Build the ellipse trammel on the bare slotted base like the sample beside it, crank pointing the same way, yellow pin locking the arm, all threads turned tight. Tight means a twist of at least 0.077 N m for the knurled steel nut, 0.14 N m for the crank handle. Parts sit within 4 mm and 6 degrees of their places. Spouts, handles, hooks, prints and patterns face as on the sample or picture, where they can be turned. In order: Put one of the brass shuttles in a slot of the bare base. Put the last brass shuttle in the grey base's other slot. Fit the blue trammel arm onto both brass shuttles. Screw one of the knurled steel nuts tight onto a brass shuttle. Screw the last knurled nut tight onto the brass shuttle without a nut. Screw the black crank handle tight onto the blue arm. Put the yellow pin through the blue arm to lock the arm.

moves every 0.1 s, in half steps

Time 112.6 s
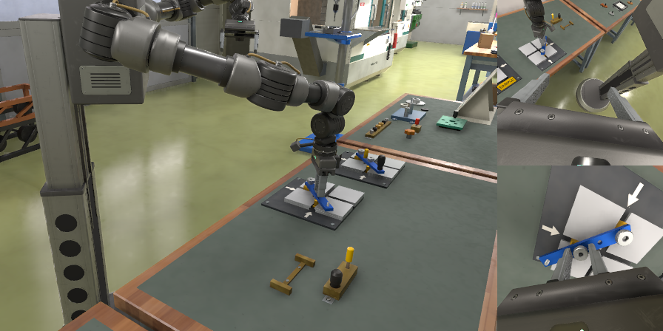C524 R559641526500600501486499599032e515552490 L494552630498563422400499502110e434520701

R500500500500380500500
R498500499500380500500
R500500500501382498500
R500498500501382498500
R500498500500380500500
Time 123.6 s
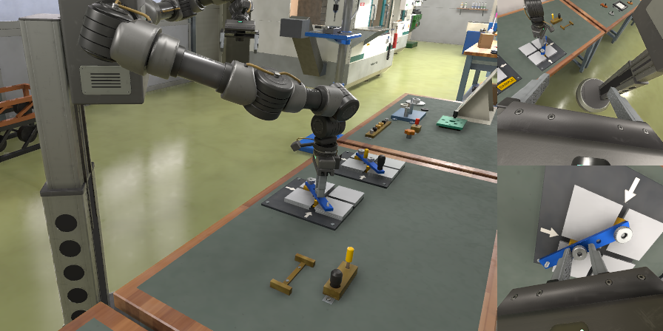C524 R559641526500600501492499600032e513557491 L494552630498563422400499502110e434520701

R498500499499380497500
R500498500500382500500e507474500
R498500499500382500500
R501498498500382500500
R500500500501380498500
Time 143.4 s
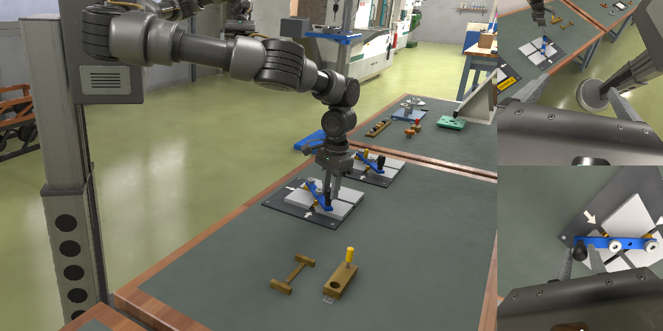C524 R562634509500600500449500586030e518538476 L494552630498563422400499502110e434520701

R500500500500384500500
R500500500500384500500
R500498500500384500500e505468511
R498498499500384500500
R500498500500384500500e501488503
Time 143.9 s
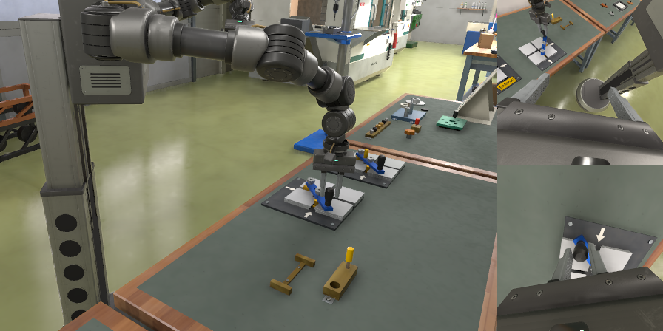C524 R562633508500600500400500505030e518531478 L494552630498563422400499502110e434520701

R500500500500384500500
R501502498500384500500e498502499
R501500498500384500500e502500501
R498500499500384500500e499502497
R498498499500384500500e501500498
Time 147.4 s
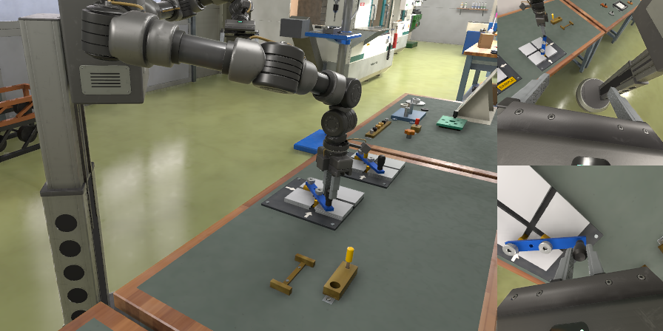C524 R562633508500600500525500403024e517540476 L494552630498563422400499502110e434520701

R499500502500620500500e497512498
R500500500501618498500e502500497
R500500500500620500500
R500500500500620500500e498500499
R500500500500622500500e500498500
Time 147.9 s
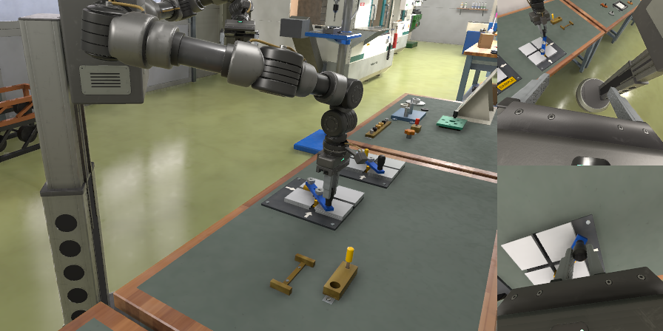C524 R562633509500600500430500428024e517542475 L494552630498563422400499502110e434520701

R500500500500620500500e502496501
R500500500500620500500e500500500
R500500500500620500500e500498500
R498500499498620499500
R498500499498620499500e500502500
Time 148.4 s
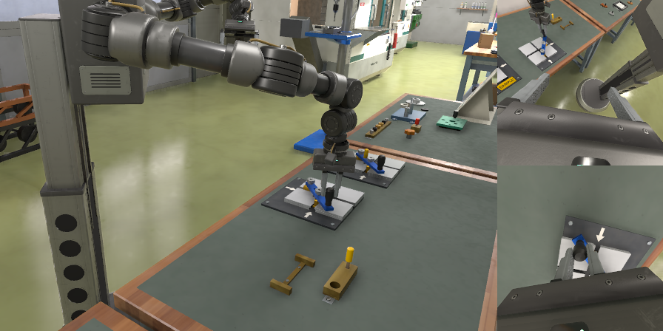C524 R562633509500600500402500522024e517542475 L494552630498563422400499502110e434520701

R500502500500620500500e501498503
R501500498500620500500
R500500500500622500500e502500504
R500500500500620500500e500496500
R501500498498620499500e502492504
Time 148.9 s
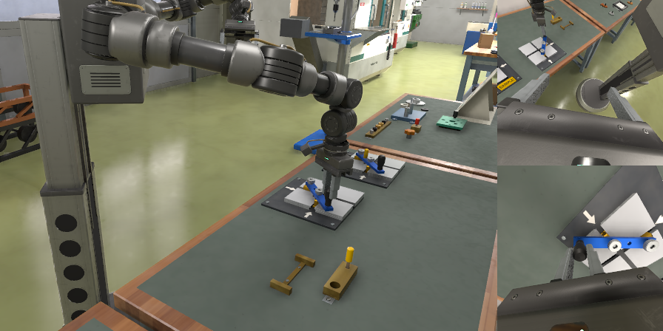C524 R562634508500600500468500595024e517541475 L494552630498563422400499502110e434520701

R500500500498620499500
R500500500500620500500e501510503
R500502500500614500500
R501500498500576500500
R498500499
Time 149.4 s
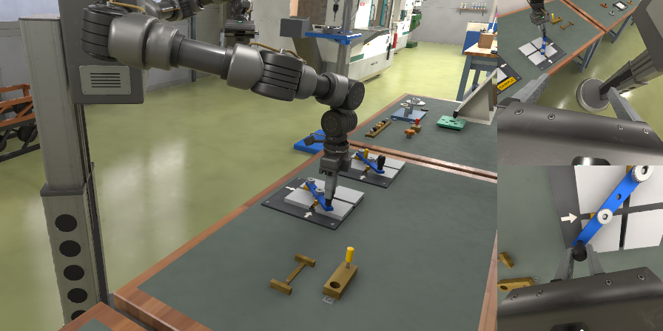C524 R562634508500600500550500587024e516544475 L494552630498563422400499502110e434520701

hold
hold
R500500500
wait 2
R500500500497502501510
R500500500497502501505
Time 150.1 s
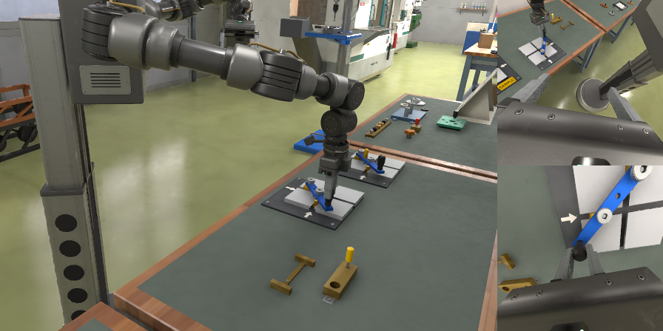C524 R562634508500600500550500587025e516544475 L494552630498563422400499502110e434520701

R500500500500500500500
hold
hold
R498500499
R498500499500476500500
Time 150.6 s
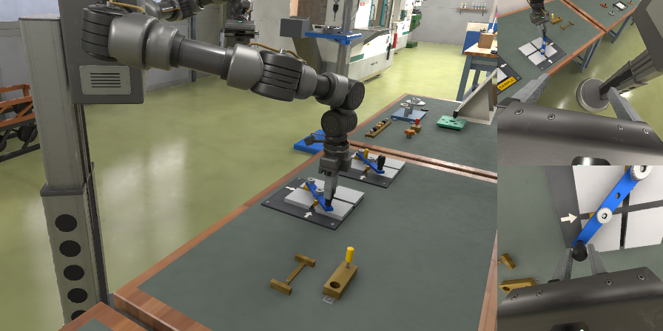C524 R562634508500600500550500587029e516544475 L494552630498563422400499502110e434520701

R500500500500432500500
R500500500500396500500
R499498502500382500500
R500498500498382499500e505472503
R500500500498380499500
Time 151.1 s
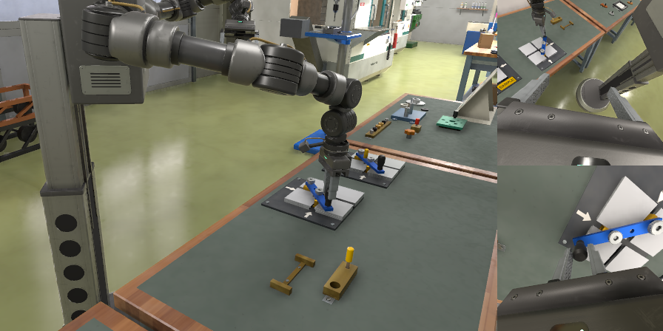C524 R562634509500600500473500596029e517540476 L494552630498563422400499502110e434520701

R500500500500380500500
R500500500500380500500
R501498498500382500500e506470509
R499500497499380502500
R501498498500380500500
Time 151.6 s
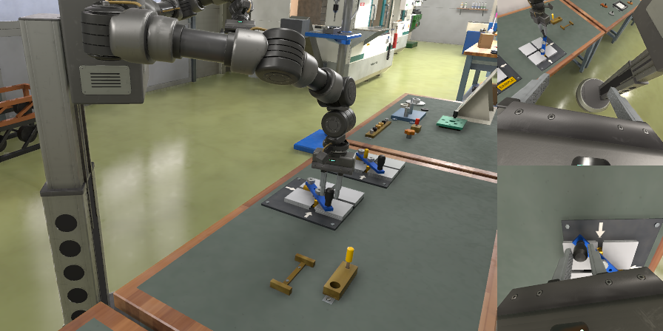C524 R562634508500600500404500528029e518533477 L494552630498563422400499502110e434520701

R499500502500380500500e501486506
R500498500500382500500e500496500
R500500500500382500500e500502500
R501500498500382500500e500502500
R500500500500380500500e501498503
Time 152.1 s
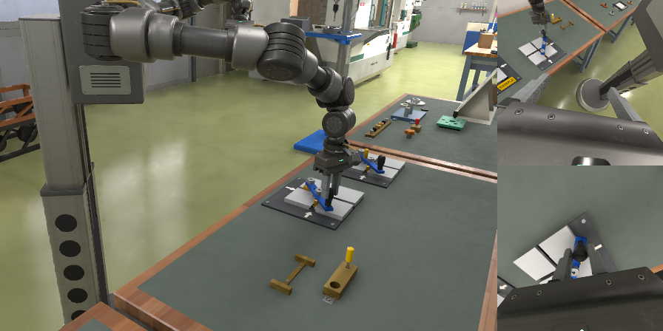C524 R562634508500600500426500433029e518532478 L494552630498563422400499502110e434520701

R500500500500380500500e498502499
R500498500500380500500e500500500
R498500499500382500500e499502497
R500498500500380500500e498500499
R498500499500380500500
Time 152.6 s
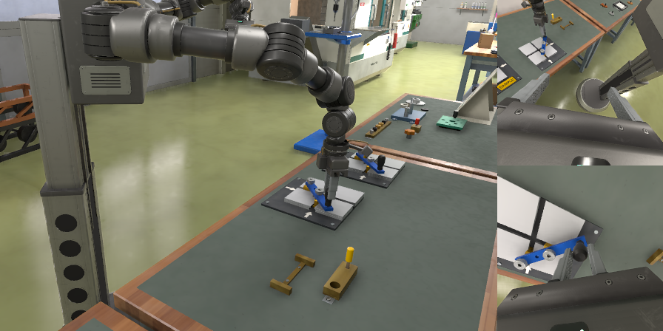C524 R562634508500600500519500402029e518532478 L494552630498563422400499502110e434521701

R500500500500380500500e501498503
R500500500500378500500e502504501
R500500500500380500500e501508498
R501500498500380500500e500500500
R500500500500380500500e499494502
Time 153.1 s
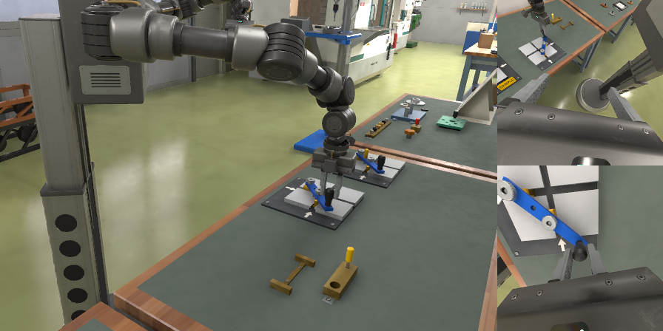C524 R562634508500600500594500465029e518532478 L494552630498563422400499502110e434520701

R500500500500380500500e499494502
R500498500500380500500
R498500499500404500500
R500498500500448500500
hold
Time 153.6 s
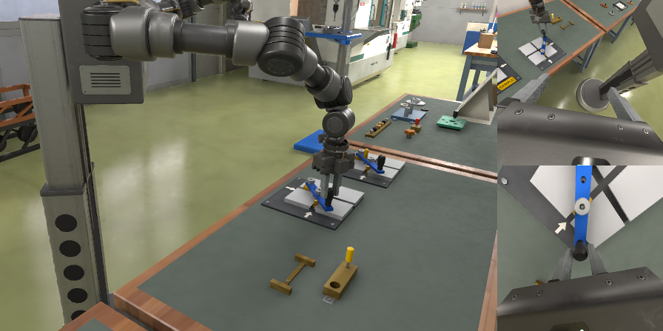C524 R562634508500600500589500546029e518529479 L494552630498563422400499502110e434520701

hold
R498500499500502500493
hold
R500500500500500500500
R500500500500500500496
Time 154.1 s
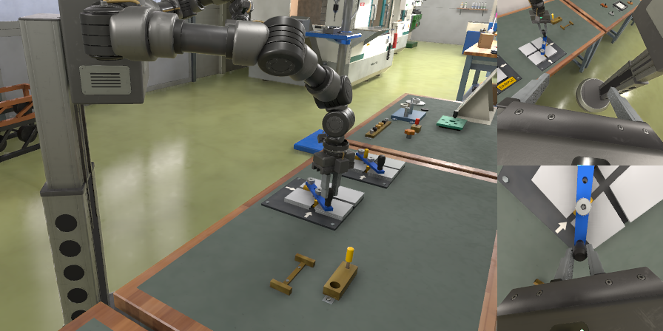C524 R562634508500600500588500547024e518529480 L494552630498563422400499502110e434520701

R500500500500524500500
R500500500500568500500
R500500500500604500500
R500500500500618500500
R500500500500620500500
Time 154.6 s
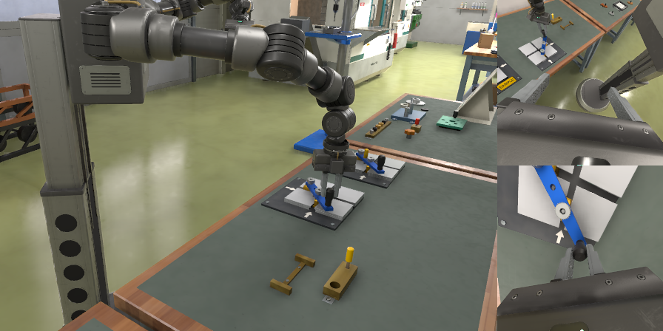C524 R562634508500600500599500489024e518533478 L494552630498563422400499502110e434520701

R500500500501620498500
R500500500501620498500
R499500502500620500500
R500500500500620500500
R500500500500620500500
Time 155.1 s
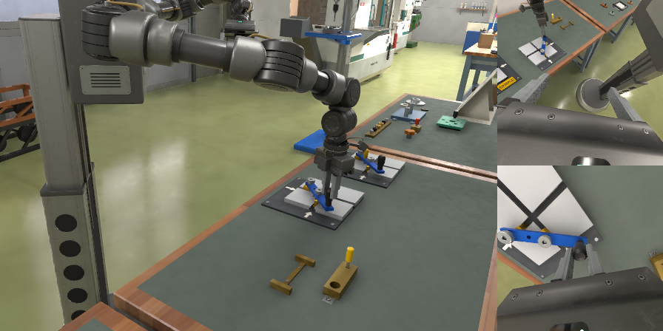C524 R562634509500600500543500410024e517539476 L494552630498563422400499502110e434520701

R498500499500620500500e498516496
R498500499500620500500e498508496
R500500500501620498500e502502497
R500500500501620498500e502500497
R500500500500620500500e500500500
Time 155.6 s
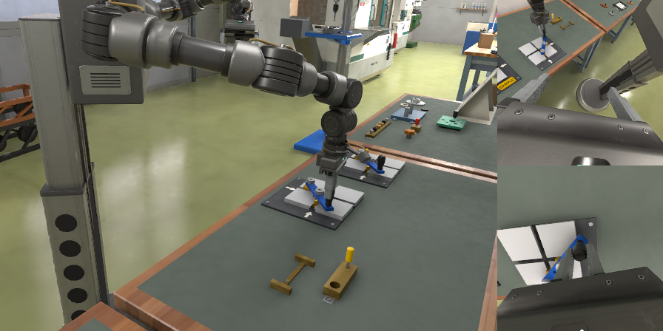C524 R562634508500600501445501416024e517541475 L494552630498563422400499502110e434520701

R500502500500620500500e502502504
R500500500500622500500e502500501
R500500500498620499500e501500503
R498500499498620499500e502502501
R498502499499620502500e499500504
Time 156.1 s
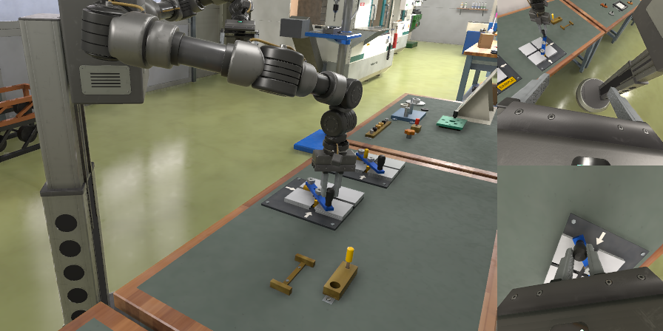C524 R562633509501600500400500504024e517542475 L494552630498563422400499502110e434520701

R500502500500620500500e501500503
R501500498498620499500e501500503
R500500500498620499500e501500503
R501502498500622500500e501502503
R500502500500622500500e503504507
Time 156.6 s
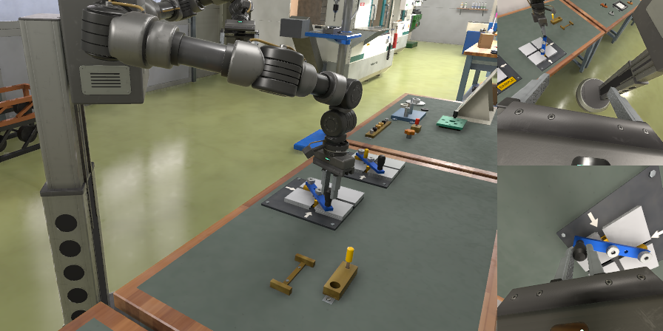C524 R562634508500600500451500587024e517542475 L494552630498563422400499502110e434520701

R500500500500620500500e502500504
R500500500500620500500
R500500500500620500500
R498500499500596500500
R500500500500552500500
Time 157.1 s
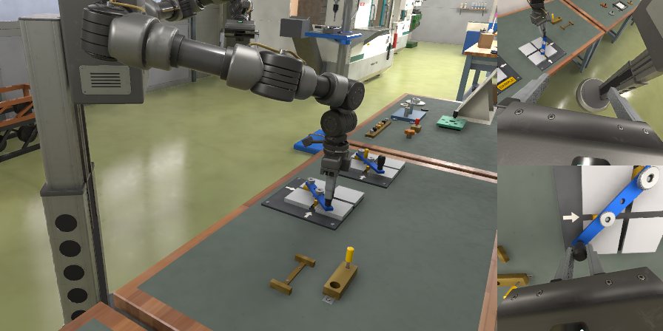C524 R562634509500600500545500589024e516544475 L494552630498563422400499502110e434520701

hold
R500500500
hold
R500500500500500500510
R500500500499500502506
hold
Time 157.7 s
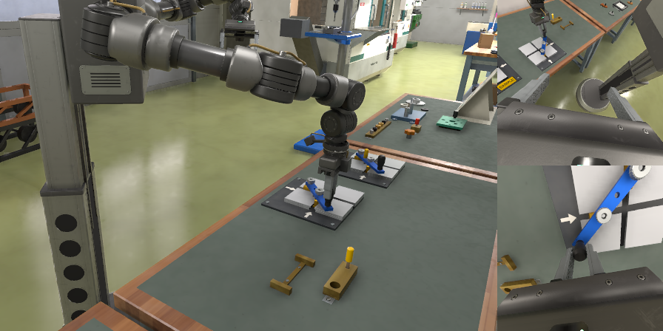C524 R562634509500600500552500586025e516545475 L494552630498563422400499502110e434520701

hold
R498500499500492500500
R499500497500454500500
R501500498500412500500e501478498
R500498500500388500500
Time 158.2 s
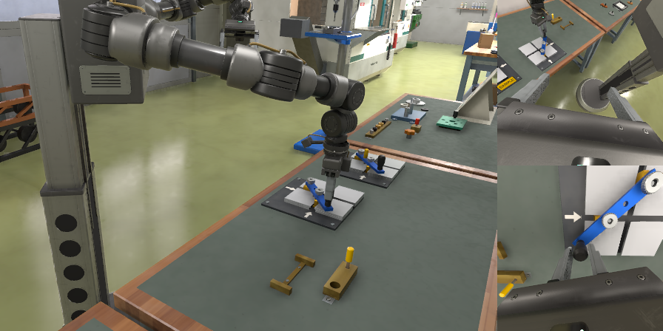C524 R562634508500600500525500597030e517543476 L494552630498563422400499502110e434520701

R499500502500382500500
R500500500500380500500
R500500500500380500500
R501498498500380500500e504470505
R498500499500382500500
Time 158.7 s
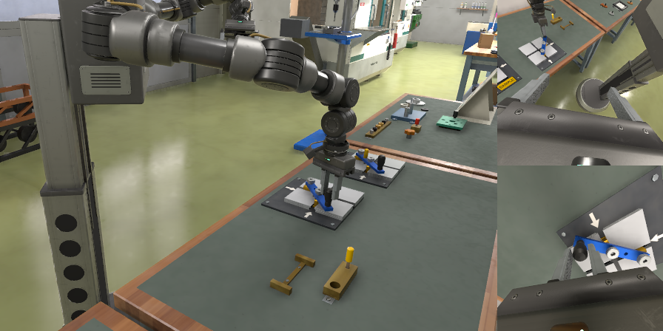C524 R562634509500600500431500572030e518537477 L494552630498563422400499502110e434520701

R500498500500380500500
R499500502500380500500
R500500500500380500500
R498500499500382500500
R498500499500382500500e500492500
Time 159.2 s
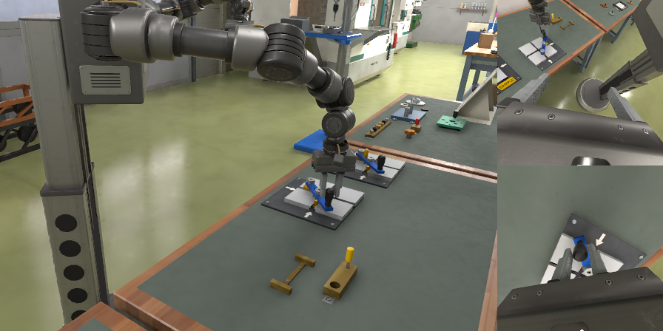C524 R562634509500600500402500478030e518532478 L494552630498563422400499502110e434520701

R501498498500382500500e501504498
R501500498500380500500e499508497
R501500498500380500500e500502500
R500500500500380500500e501496503
R499500502500380500500e502498504
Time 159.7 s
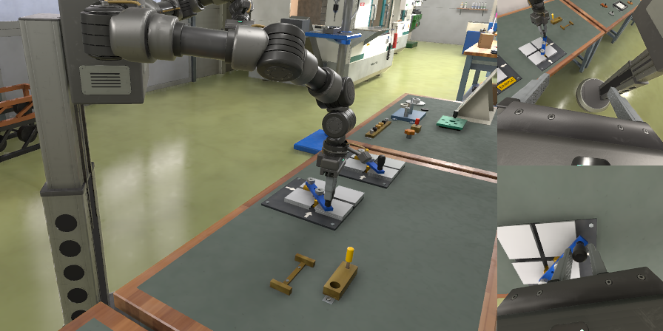C524 R562634508500600500467500405030e518532478 L494552630498563422400499502110e434520701

R499498502500380500500e500502500
R500500500500380500500e498504499
R499500497500380500500e501504498
R501500498500380500500
R500500500500380500500e499496502
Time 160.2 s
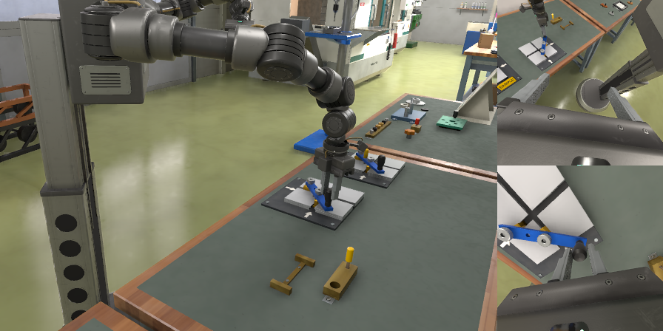C524 R562634508500600500563500423030e518532478 L494552630498563422400499502110e434520701

R500498500500380500500e500500500
R499500502500380500500e499508497
R501500498500380500500e500502500
R498500499500380500500
R500498500500388500500
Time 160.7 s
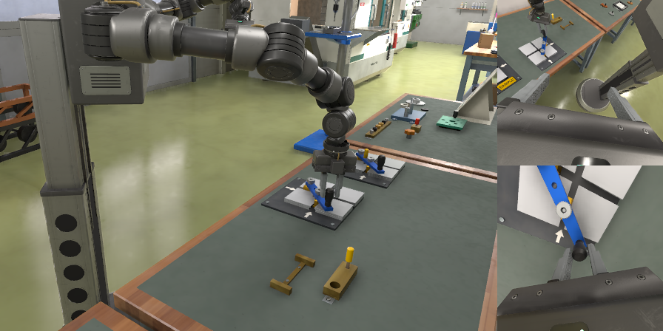C524 R562634508500600500599500514030e518531479 L494552630498563422400499502110e434521701

R500498500500426500500e503488507
R497500501500468500500
R498500499500494500500
R500500500500500500492
hold
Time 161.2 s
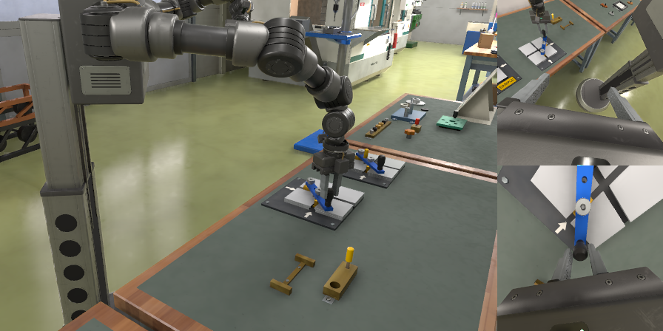C524 R562634508500600500589500546025e518530479 L494552630498563422400499502110e434520701

R500500500
hold
R500500500500508500500
R500500500500546500500
R500500500500588500500
R500500500500614500500
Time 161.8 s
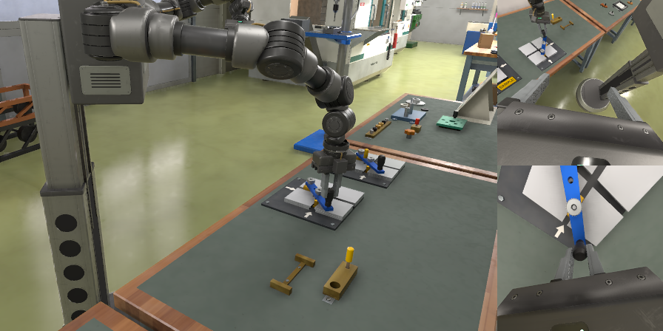C524 R562634508500600500598500518024e518532479 L494552630498563422400499502110e434520701

R500500500500620500500
R500502500500620500500
R500500500501620498500
R497500501501620498500
R500500500501620498500
